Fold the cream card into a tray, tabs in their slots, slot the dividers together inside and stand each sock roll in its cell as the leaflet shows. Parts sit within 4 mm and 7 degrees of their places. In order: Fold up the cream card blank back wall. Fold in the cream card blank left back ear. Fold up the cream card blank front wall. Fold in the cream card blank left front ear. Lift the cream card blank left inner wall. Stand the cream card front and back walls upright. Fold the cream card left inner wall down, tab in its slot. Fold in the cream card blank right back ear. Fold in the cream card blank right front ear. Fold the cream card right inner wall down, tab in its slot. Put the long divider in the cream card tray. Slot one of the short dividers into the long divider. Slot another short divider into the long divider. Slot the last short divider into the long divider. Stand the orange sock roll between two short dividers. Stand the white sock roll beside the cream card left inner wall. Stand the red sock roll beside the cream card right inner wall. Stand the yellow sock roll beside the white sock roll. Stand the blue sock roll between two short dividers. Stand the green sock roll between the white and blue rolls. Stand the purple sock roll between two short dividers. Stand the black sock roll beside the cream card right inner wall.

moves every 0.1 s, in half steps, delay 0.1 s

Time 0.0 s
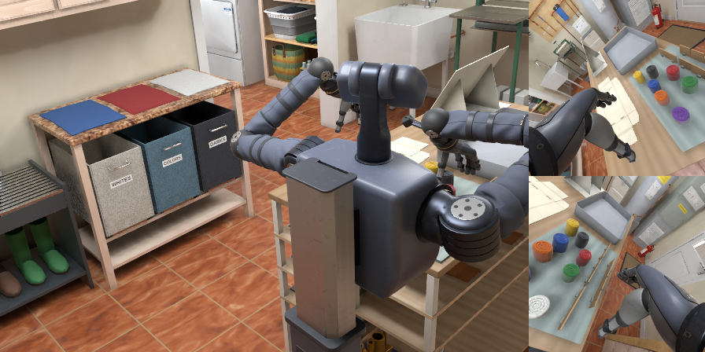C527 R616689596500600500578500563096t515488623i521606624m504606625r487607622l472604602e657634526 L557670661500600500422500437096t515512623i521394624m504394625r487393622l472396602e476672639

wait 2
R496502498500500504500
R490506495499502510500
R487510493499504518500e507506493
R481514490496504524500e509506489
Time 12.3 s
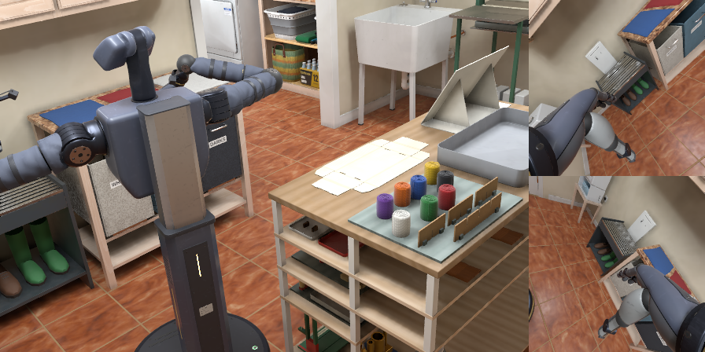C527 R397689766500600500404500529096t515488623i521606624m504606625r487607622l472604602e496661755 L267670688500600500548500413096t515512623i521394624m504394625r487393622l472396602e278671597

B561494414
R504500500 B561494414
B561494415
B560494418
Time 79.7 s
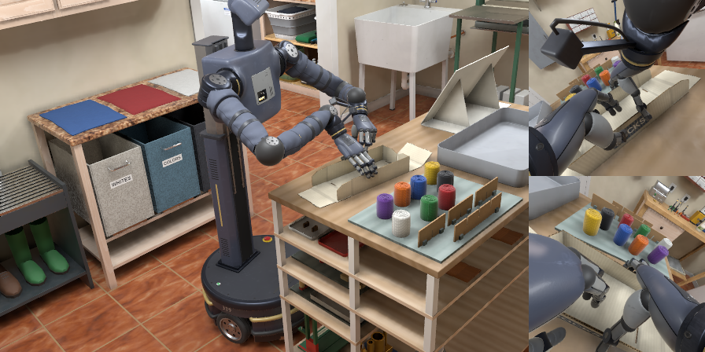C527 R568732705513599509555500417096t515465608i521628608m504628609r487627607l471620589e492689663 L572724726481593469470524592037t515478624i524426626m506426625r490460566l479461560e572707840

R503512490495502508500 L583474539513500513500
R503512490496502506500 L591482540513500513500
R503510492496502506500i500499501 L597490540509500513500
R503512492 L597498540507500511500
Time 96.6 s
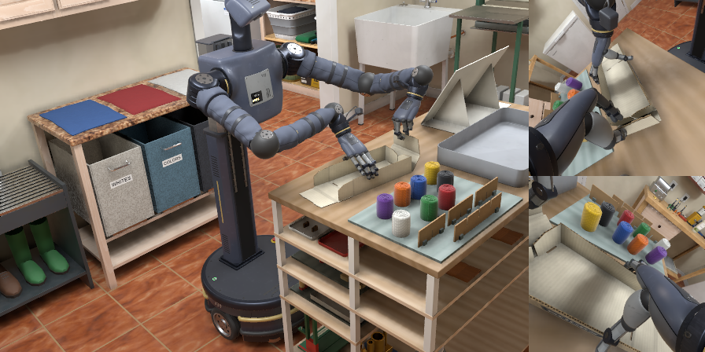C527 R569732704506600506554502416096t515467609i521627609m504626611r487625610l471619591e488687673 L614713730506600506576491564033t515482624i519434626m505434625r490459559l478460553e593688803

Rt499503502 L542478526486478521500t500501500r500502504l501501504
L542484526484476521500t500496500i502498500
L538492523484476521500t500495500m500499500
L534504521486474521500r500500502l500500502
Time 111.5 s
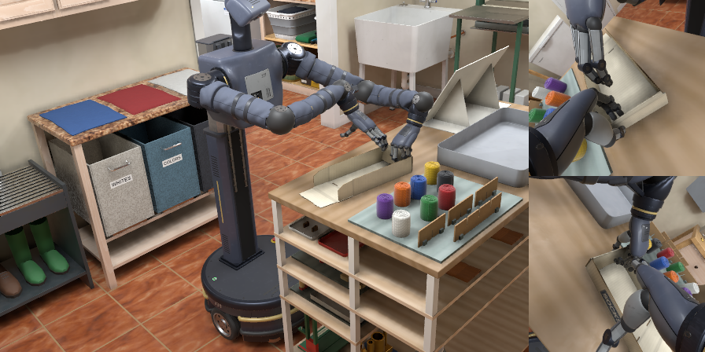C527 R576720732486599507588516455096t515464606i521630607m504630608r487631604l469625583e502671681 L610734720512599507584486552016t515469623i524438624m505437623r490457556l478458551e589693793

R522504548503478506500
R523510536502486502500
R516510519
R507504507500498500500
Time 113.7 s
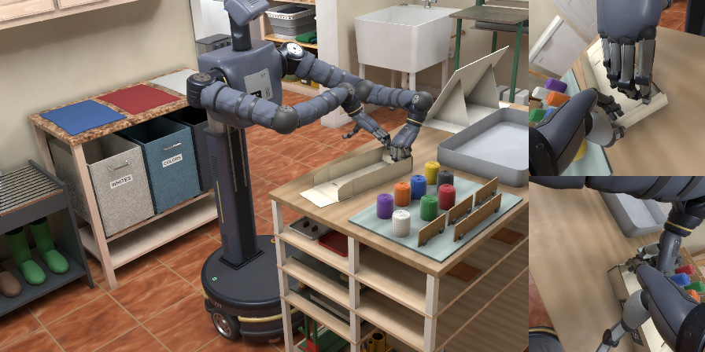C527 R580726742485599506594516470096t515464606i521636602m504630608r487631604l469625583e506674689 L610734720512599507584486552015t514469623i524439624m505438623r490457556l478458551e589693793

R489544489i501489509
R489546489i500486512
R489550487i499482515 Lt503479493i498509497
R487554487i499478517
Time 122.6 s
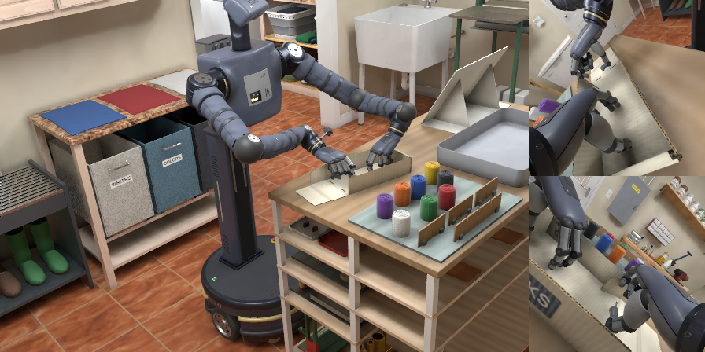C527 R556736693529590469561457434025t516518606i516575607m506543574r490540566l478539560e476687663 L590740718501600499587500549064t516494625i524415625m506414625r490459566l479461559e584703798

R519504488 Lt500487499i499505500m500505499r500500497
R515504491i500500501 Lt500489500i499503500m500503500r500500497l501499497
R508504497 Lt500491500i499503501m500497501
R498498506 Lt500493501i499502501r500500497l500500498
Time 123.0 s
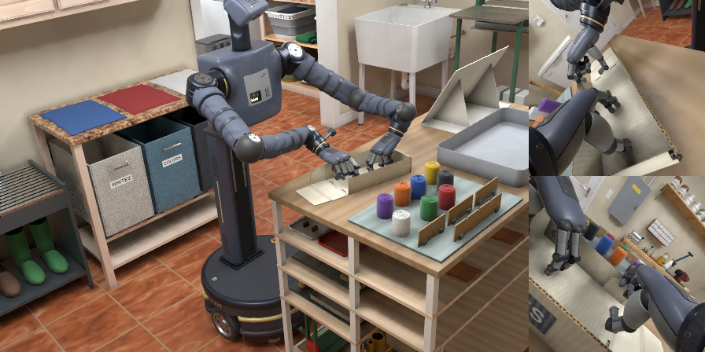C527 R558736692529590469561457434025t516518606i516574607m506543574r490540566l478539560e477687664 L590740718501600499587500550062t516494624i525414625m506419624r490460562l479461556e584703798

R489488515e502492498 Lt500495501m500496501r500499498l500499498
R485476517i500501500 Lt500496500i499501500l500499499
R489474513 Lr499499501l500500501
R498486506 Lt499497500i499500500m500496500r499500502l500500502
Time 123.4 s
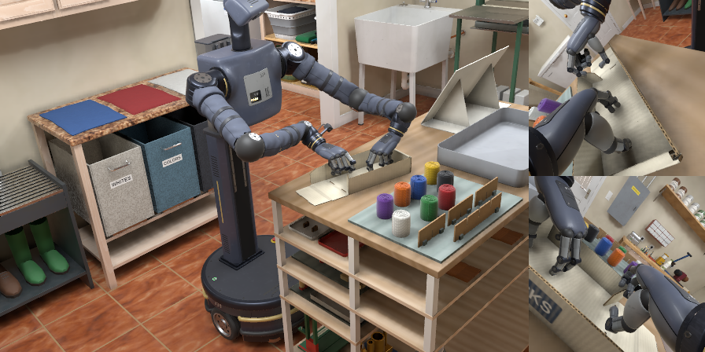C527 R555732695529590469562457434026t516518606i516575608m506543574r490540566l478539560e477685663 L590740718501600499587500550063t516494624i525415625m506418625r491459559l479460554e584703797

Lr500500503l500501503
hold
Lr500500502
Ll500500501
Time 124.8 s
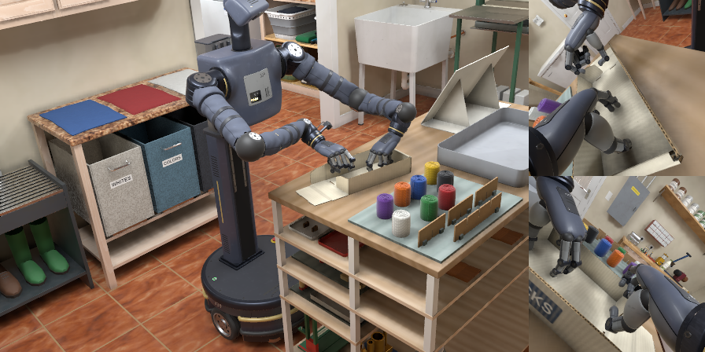C527 R555731696529591469562458434026t516518606i516575608m506543574r490540566l478539560e478685663 L590740718501600499587500550064t516494624i525415625m506415625r490460565l479461559e584703797

R473462514511484511500e478468474
R473484514511474511500e462474469
R475502512511468509500e452482470
R479506512509466509500e450482470
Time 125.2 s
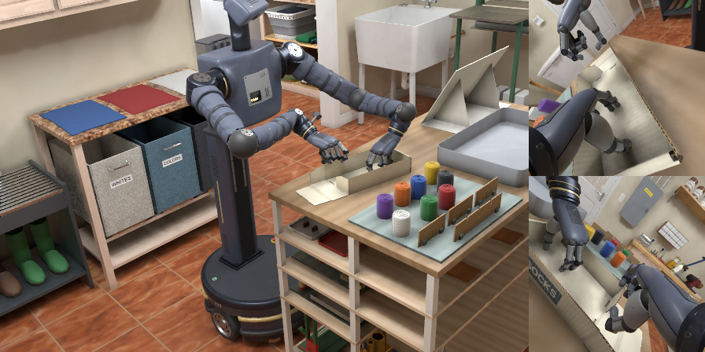C527 R547724700527595481575467442026t516518606i516575608m506543574r490540566l478539560e470679657 L590740718501600499587500550064t516494624i524415625m506415625r490460565l479461559e584703797

R479508512509466509500e452482474
R479508512511468509500e452480476
R479508512511468509500
R479508512511468509500
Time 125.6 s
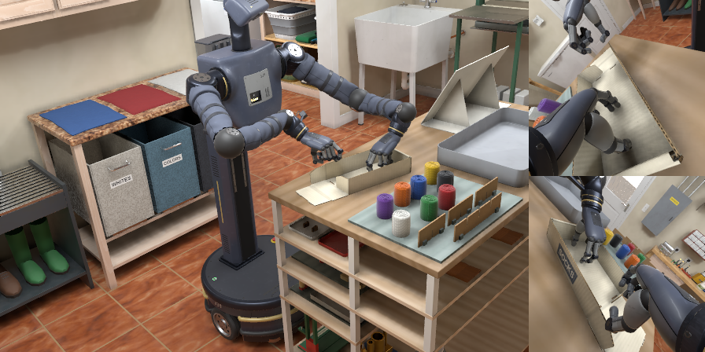C527 R542724704524597492587474458026t516518606i516575608m506543574r490540566l478539560e463676653 L590740718501600499587500550064t515494625i524415625m506415625r490460565l479461559e584703797

R479512512509466509500
R481520509509468507500
R490536501508480505500
R501550492504492504500e480514496
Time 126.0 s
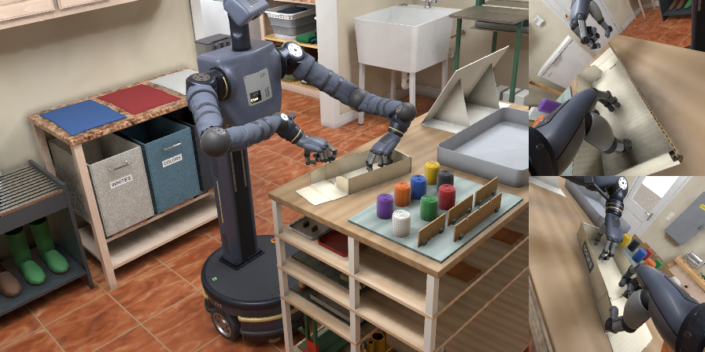C527 R536727707520598503596481478026t516518606i516575608m506543574r490540566l478539560e453673649 L590740718501600499587500550064t515494625i524415625m506415625r490460565l479461559e584703797

R509542483502498502500e492510501
R516522475
R527508466
R539502459
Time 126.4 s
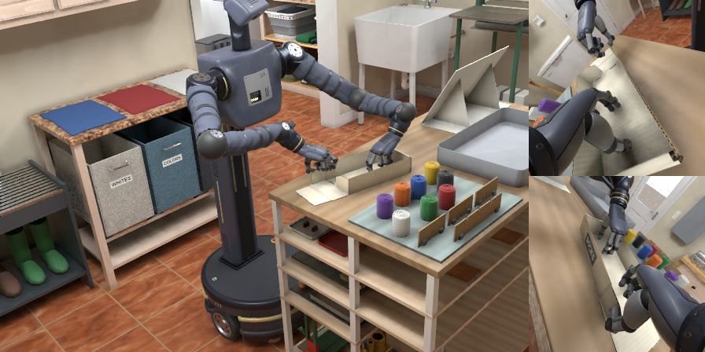C527 R537734704519598505596482479026t516518606i516575608m506543574r490540566l478539560e450675649 L590740718501600499587500550064t515494625i524415625m506415625r490460565l479461559e584703797

R551502462
R560502475
R565502491e548488508
R564502507t499501500e555492513 Lt500496500l500500499
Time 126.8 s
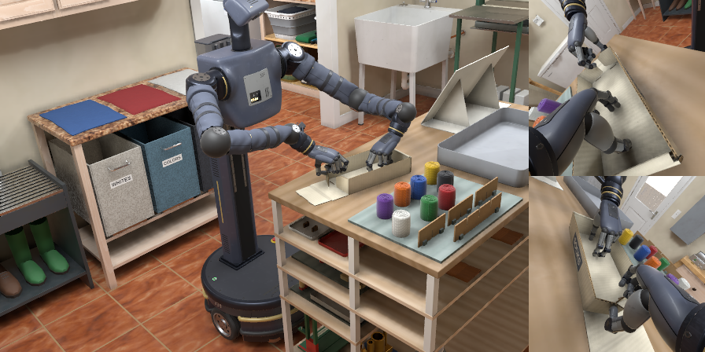C527 R547733698519598505596482479026t517518606i516575608m506543574r490540566l478539560e453673650 L590740718501600499587500550064t515495625i524415625m506415625r490460565l479461559e584703797

R556504525 Li499499501r500500499
R545504534
R531504537 Li499499500
R519506532
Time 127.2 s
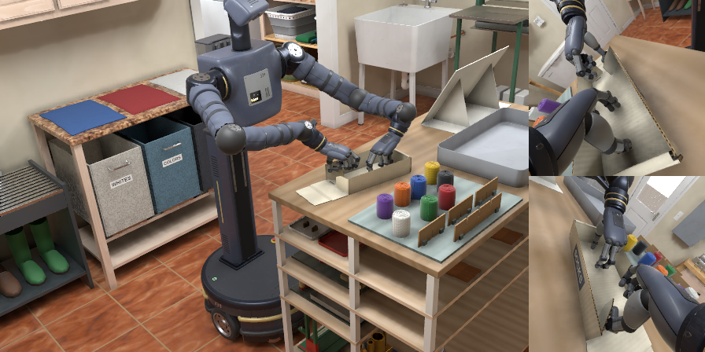C527 R557733704519598505596482479026t515519606i516575608m506543574r490540566l478539560e464673653 L590740718500600499587500549065t516494624i524415625m506415625r490460564l479461558e584703797

R512506525t501500500 Lt499497500
R509504517
R508500501t502500500
R511494487
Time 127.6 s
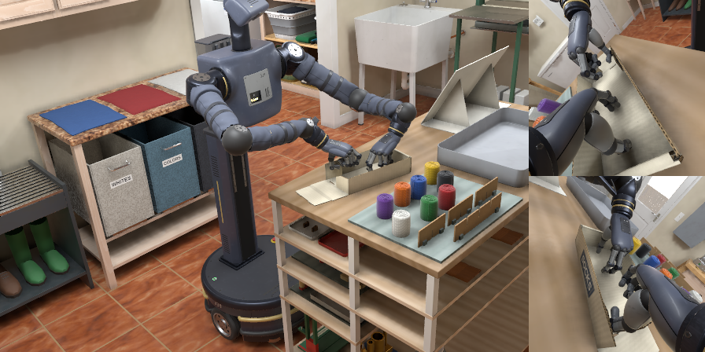C527 R558733709519598505596482479025t514519606i516575608m506543574r490540566l478539560e469675655 L590740718500600499587500549065t516495624i524415625m506415624r490460564l479461558e584703797

R514480475t504500500 Lr500500501l500500501
R511470467500498502500e489462487
R488472455498492506500t502499500e468450477
R462480445495486510500t500499500e446444472
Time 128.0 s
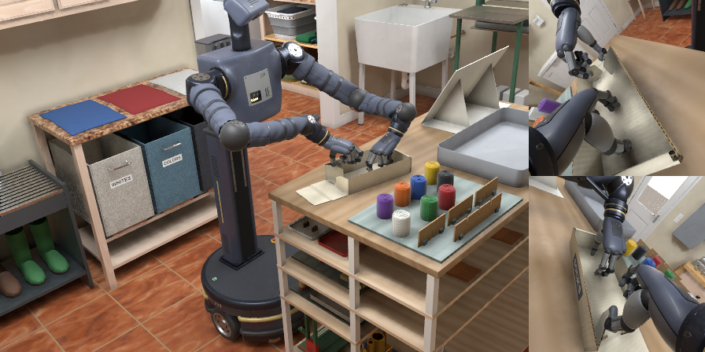C527 R559728704519598504597482481025t518519606i516575608m506543574r490540566l478539560e468670654 L590740718500600499587500549065t516495624i524415625m506415624r490460565l479461558e584703797

R439494437493482511500t499500500
R427506432493480509500t498500500
R421516433495480510500
R421518435497482510500
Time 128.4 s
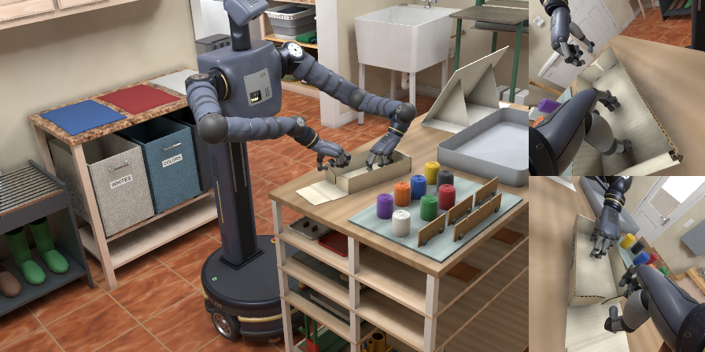C527 R544726691512599501599488495026t517519606i516575608m506543574r490540566l478539560e453661648 L590740718500600499587500550065t516495624i524415625m506415624r490460565l479461559e584703798

R425530440497486508500e414478493
R430544444498488506500e424488498
R443554457
R460554469
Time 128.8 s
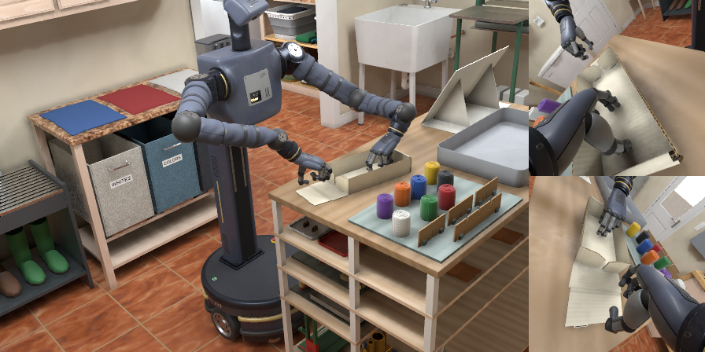C527 R526733680508600500600492505026t516518606i516575608m506543574r490540566l478539560e434657646 L590740718500600499587500550065t515495624i524415624m506415624r490460565l479461559e584703798

R479538482
R497518492
hold
hold
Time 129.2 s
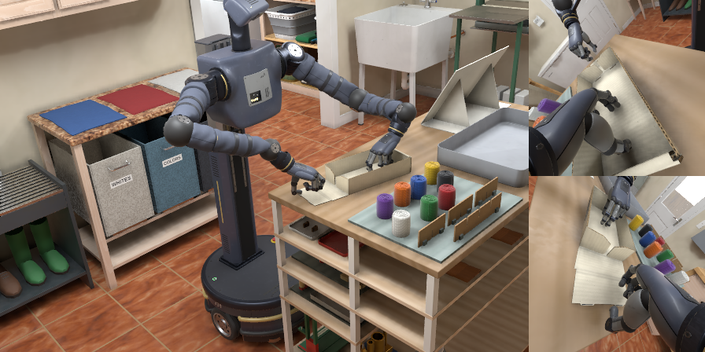C527 R522739677508600500600492505026t516518606i516575608m506543574r490540566l478539560e427660647 L590740718500600499587500550065t515495624i524415625m506415624r490460565l479461559e584703798

R508518497
R510532495502500502500 L504546502
R508534495
R506526497
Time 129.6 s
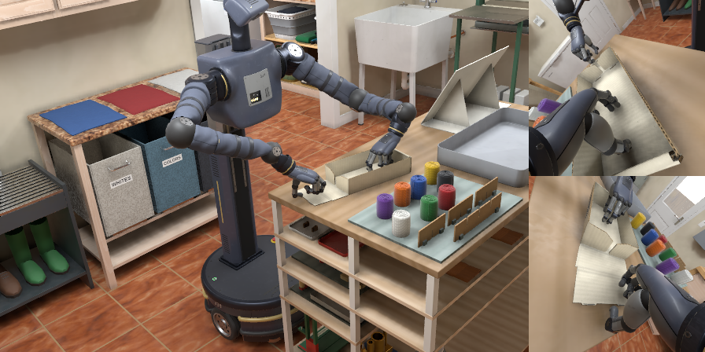C527 R522742677507600501600493505026t516518606i516575608m506543574r490540566l478539560e428661647 L590740718500600499587500550065t516495624i524415624m506415624r490460565l479461559e584703797

R508522499 L502546502
R512518499500500502500 L498546500
R516512501
R520512504 L496546500
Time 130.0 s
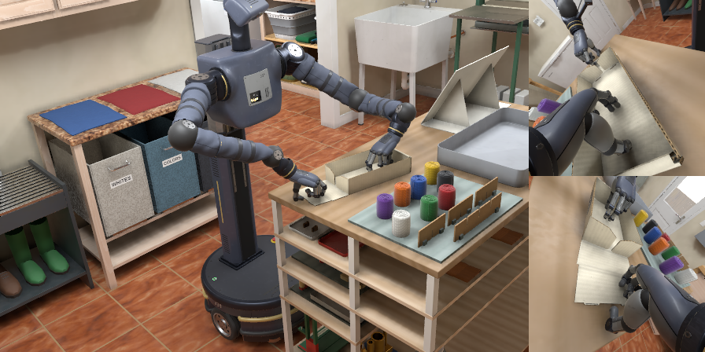C527 R523745678507600500600493505026t516518606i517575607m506543574r490540566l478539560e430664647 L590740717500600499587500550065t515496624i524416624m506416624r490460565l479461559e584703797

R520510504502500498500t501500500 L496546498
R518508503502500496500 L494546498
R520506506500500494500
R522504506501500490500t503502499
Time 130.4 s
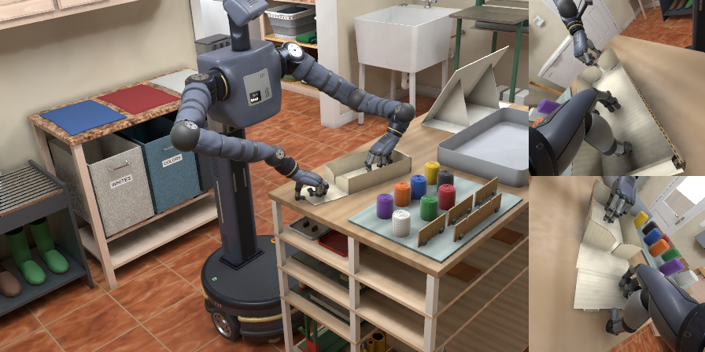C527 R525745679508600501600492505028t514516607i516575607m506543574r490540566l478539560e431665647 L589740717500600499587500550066t515499624i524419624m506417624r490460565l479461559e584703797

R520502506503500488500t504504499
R518500505503500488500
R518496505503500490500t506507498
R518492505501500490500
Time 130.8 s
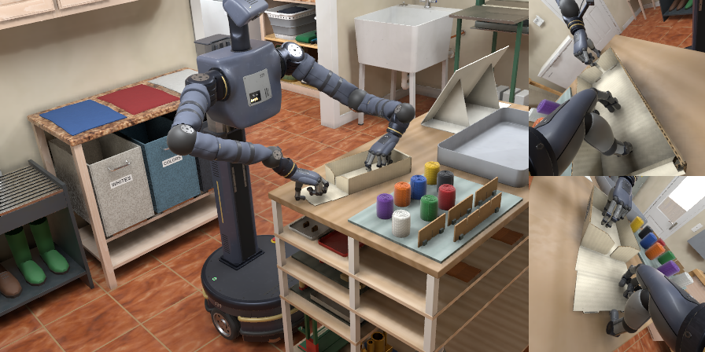C527 R525744679514599501599486505030t513514608i516575607m506543574r490540566l478539560e429667647 L589741717500600499587500550066t515500624i524420624m506417624r490460565l479461559e584703797

R518486505501500488500t507508497
R519480508503500488500t507509496 L500546500
R521478508503500488500t507510495
R523478510503500488500t507511494
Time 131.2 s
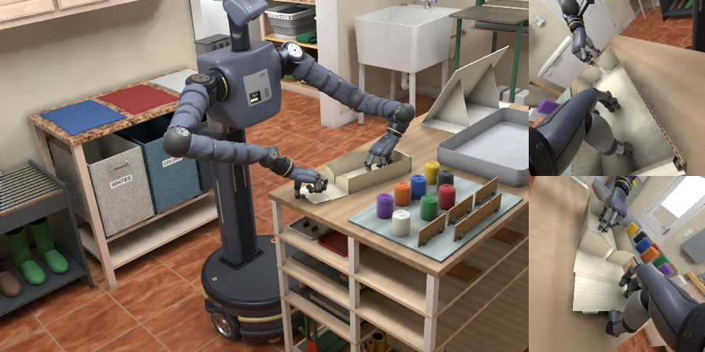C527 R525741679522598501597478505030t514514609i516575607m506543574r490540566l478539560e424669648 L589741717500600499587500550066t515500624i524420624m506417624r490460565l479461559e584703797

R527476512503500486500t508512493
R527478510501500488500t503505497
R518480503501502488500t497496502
R514478501501502486500t495494503 L498546500
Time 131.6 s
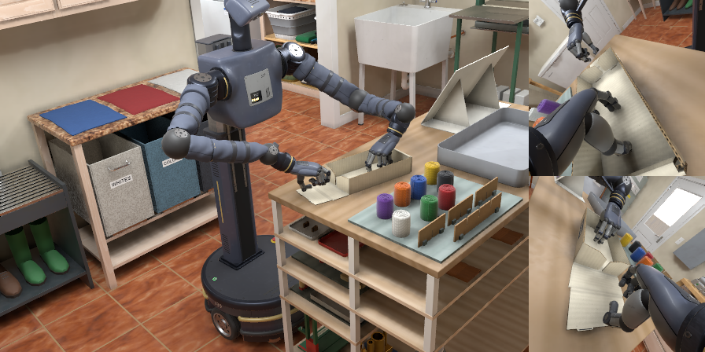C527 R530735681530595502595470506020t521524603i516575607m506543574r490540566l478539560e423671648 L589740717501600499587500550065t515498624i524420624m506415624r490460565l479461559e584703797

R518480503501500486500t496495503
R524482506503500490500 L498546500
R527488508502500494500
R524490504500500496500e516498497
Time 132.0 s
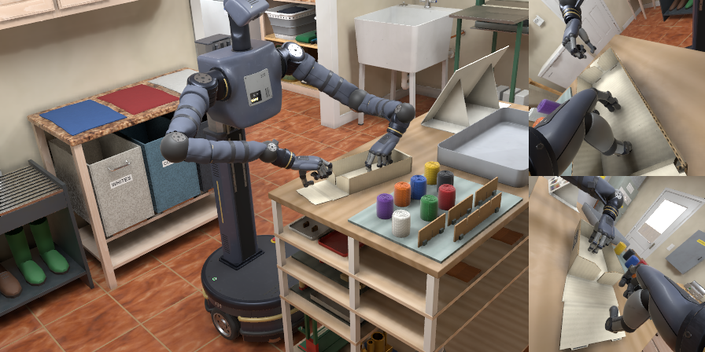C527 R533731683538592503592462505026t516519607i516575607m506543574r490540566l478539560e421674649 L589740717500600499587500550065t515498624i524420624m506416624r490460565l479461559e584703797

R499482490502502502500e496474496 L500546502
R472472478503504510500 L502546502
R462482477511512513500 L506546504
R465496483517522511500 L508546505
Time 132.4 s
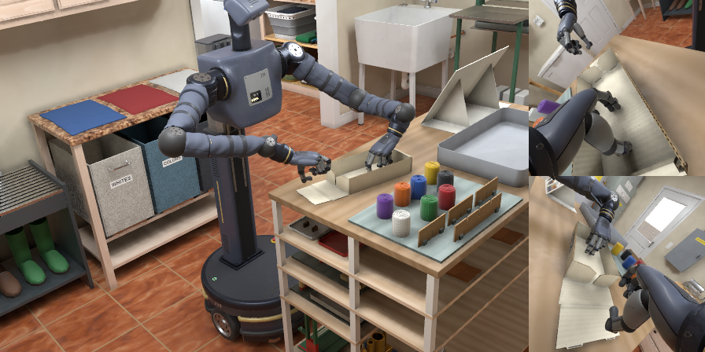C527 R530725681536593503593464502026t516519607i516575607m506543574r490540566l478539560e420669649 L589740717500600499587500550065t515498624i524420624m506415624r490460565l479461559e584703797

R471506488521528512500 L507546507
R473508490523530510500 L507546507
R473510490523530510500
R473510490521530510500 L506546504
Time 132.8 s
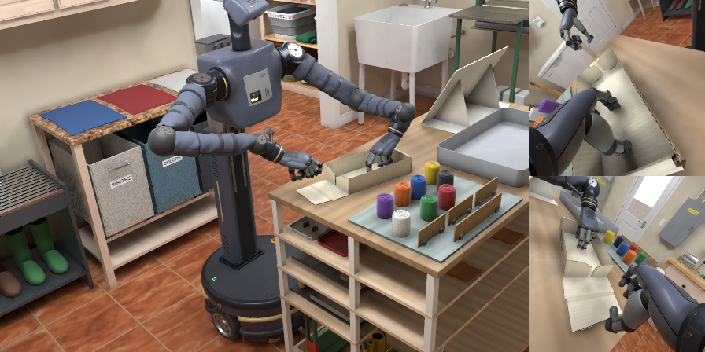C527 R521726680530594512593473475026t516519607i516575607m506543574r490540566l478539560e411669651 L590740717500600499587500549065t515496624i524417624m506413624r490460565l479461559e584703797

R475508490521528510500
R475508490521528512500
R475508490521528512500
R475510490521528510500
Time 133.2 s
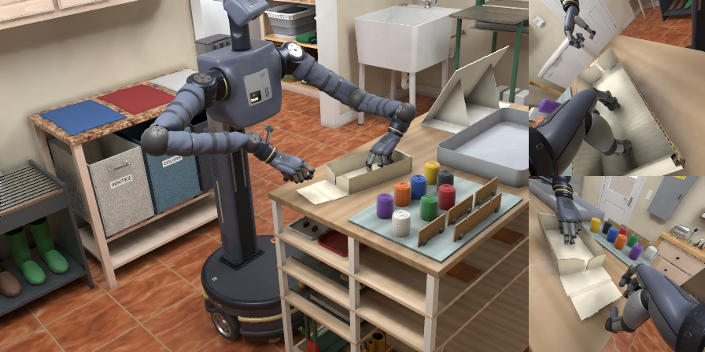C527 R515727679528594520588483455026t516519607i516575607m506543574r490540566l478539560e407669652 L590740717500600499587500549066t515495624i524417624m506412624r490460565l479461559e584703797

R477508490519526508500
R483506491515520507500
R495506494510510505500
R502504496
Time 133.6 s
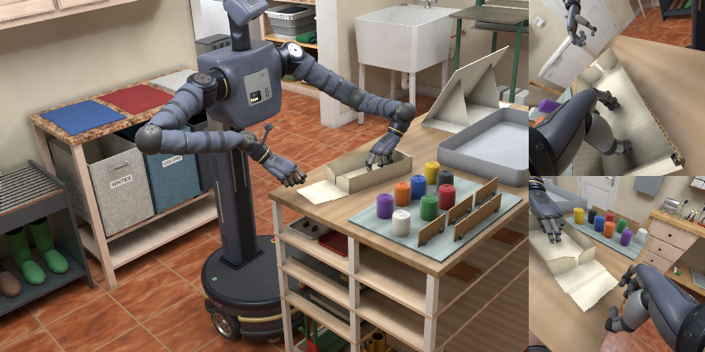C527 R509728678527592527579494439026t516519607i516575607m506543574r490540566l478539560e402668654 L590740717500600499587500549066t515495624i524417624m506412624r490460565l479461559e584703797

R506504497
R506504497500500502500
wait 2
R512506497496494502500
R518510497492486503500
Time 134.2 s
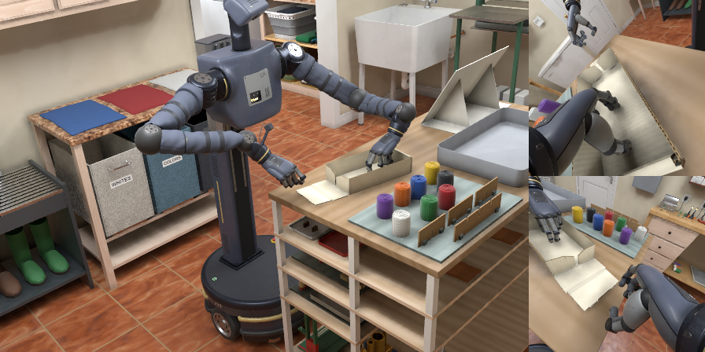C527 R509728678527592527579495439026t516519607i516575607m506543574r490540566l478539560e402668655 L590740717500600499587500549066t515495624i524417624m506412624r490460565l479461559e584703797

R524514496488478505500e525496488
R528518496486474505500e529496486
R528520496484470505500e531498488
R528520496484470505500e533498489
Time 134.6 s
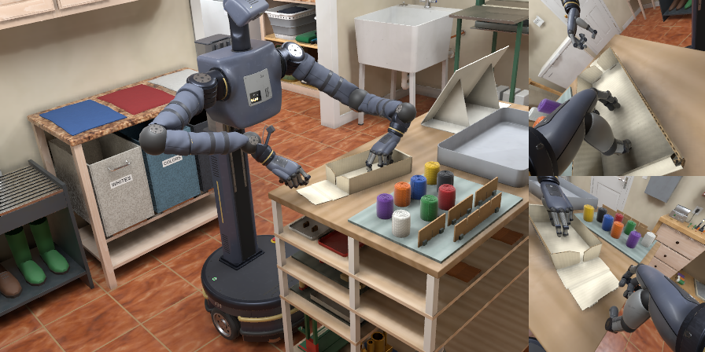C527 R512730678521595523587492451026t516519607i516575607m506543574r490540566l478539560e407667652 L590740717500600499587500549066t515495624i524417624m506412624r490460565l479461559e584703797

R528520496484470505500
R530520496484468505500
R530520496482468505500
R528520496481470507500
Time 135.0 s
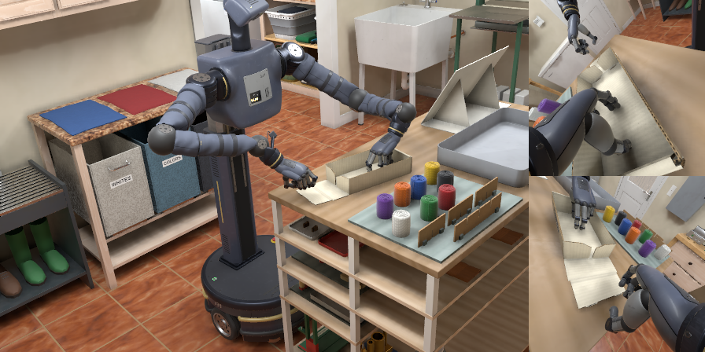C527 R516734678514598515596490474026t516519607i516575607m506543574r490540566l478539560e414667650 L590740717500600499587500549066t515495624i524417624m506412624r490460565l479461559e584703797

R528520498483470507500
R528518498486472505500
R524516496488476503500
R518516495490482503500
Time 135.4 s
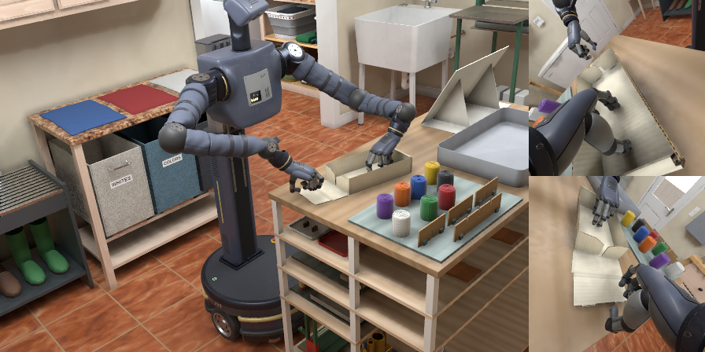C527 R521737677508600504600492497026t516519607i516575607m506543574r490540566l478539560e423666648 L590740717500600499587500549066t515495624i524417624m506412624r490460565l479461559e584703797

R512524497 L506548504
R510532499
R508532499
R508528497 L504548504
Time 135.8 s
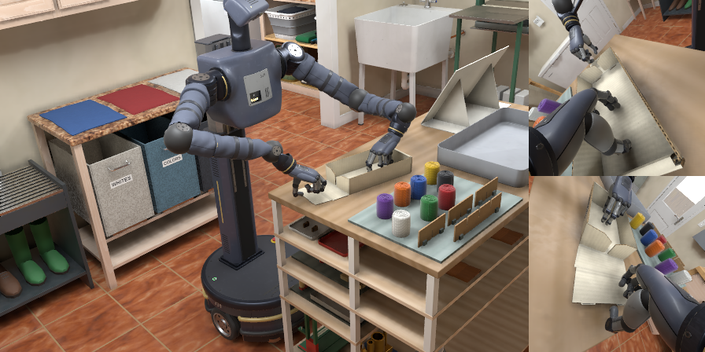C527 R523741677507600500600493505026t516519607i516575607m506543574r490540566l478539560e426667647 L590740717500600499587500549066t515495624i524417624m506412624r490460565l479461559e584703797

R508524497 L502548502
R512518501 L500548502
R516512503 L498548502
R518510503 L498548500
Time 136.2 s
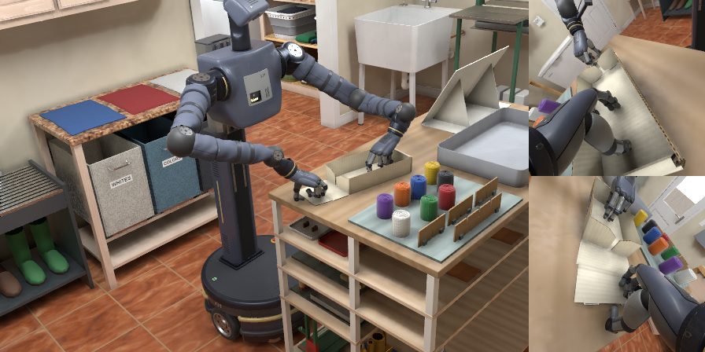C527 R523745677507600500600493505026t516519606i516575607m506543574r490540566l478539560e428669648 L590740717500600499587500550065t515496624i524418624m506413624r490460565l479461559e584703797

R520510506500500500500t501500500 L496548500
R522508506500500496500 L496548498
R523506508503500492500
R525504508503500490500t504503499
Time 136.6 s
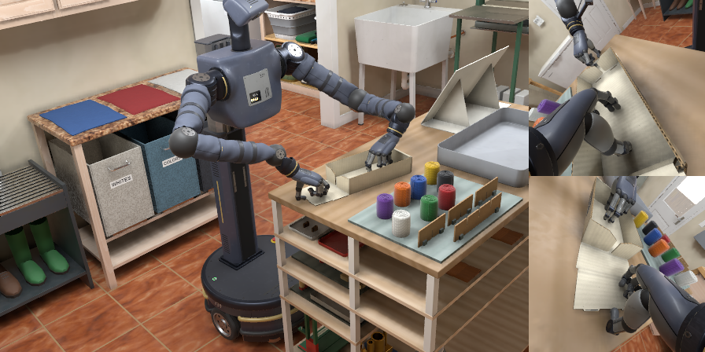C527 R525745679508600499600492505028t514516607i516575607m506543574r490540566l478539560e429670648 L589740717501600499587500550065t515499624i524421624m506416624r490460565l479461559e584703797

R523502508503498490500 L500548500
R519500508501498490500t506506498
R520496506501500488500t507507497
R520492506503502488500t507508497
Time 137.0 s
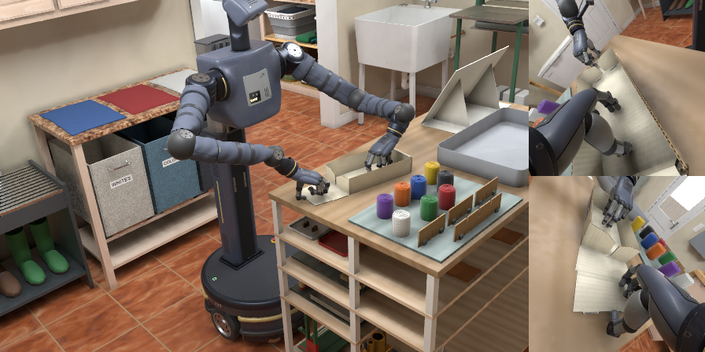C527 R526744679513599500599487506030t513514608i516575607m506543574r490540566l478539560e427672648 L589741717501600499587500550065t515500624i524422624m506417624r490460565l479461559e584703797

R521486508503500488500t507509496
R523482510503500488500t508510495
R525478510503500488500t508511494e496504502
R525478512503500488500t508511493e498504502
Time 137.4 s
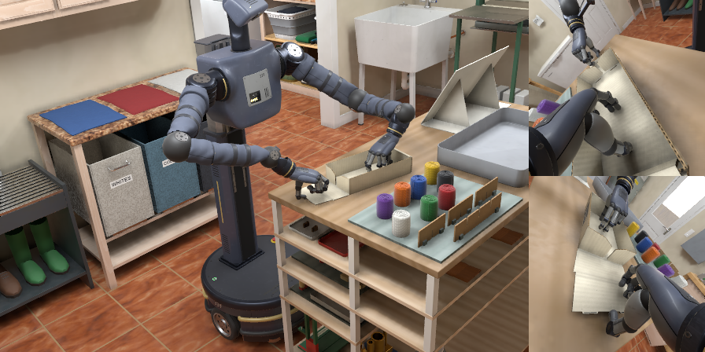C527 R526742679521598500598479505030t514514609i516575607m506543574r490540566l478539560e424673649 L589741717501600499587500550065t515500624i524423624m506417624r490460565l479461559e584703797

R516482503501502490500t499500500
R510480499501502488500t496495503 L498548502
R510480499503502486500t495494503 L496548500
R516480503503500486500
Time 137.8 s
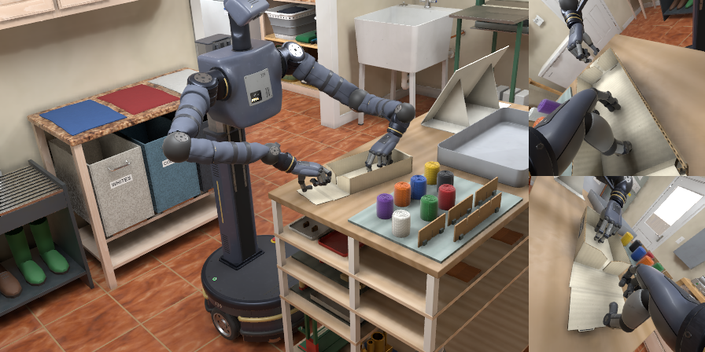C527 R530735681531595501595469505024t518521606i516575607m506543574r490540566l478539560e422675650 L589740717501600499587500550065t515498624i523421624m506416624r490460565l479461559e584703797

R520482506501500488500
R524484504501500490500
R526488506501500492500
R522490504 L498548502
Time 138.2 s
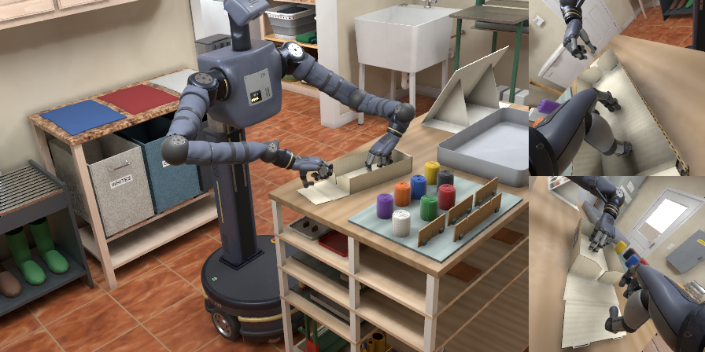C527 R534731683539592502592461505026t516518606i516575607m506543574r490540566l478539560e422678650 L589741717501600499587500550065t515499624i524422624m506416624r490460565l479461559e584703797

R499482492502502504500 L500548502
R474472478503504510500 L504548504
R462480475511512511500 L505548506
R463496481517522511500 L505548506
